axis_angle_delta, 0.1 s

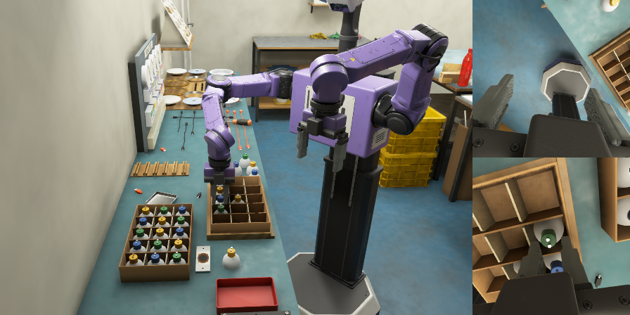R 566 -89 86, 0 0 -100, 71 -70 0, 27. L 536 243 338, 0 0 -100, 0 -100 0, 94. Base. Camera 1312 730 778, -63 -64 -44, -71 70 1

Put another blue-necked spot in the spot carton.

right position: -0.3 -4.9 3.4; rotation: -0.30 0.72 -0.62 0.1
left position: 0.0 0.0 0.0
base: 0.0 0.0 0.0
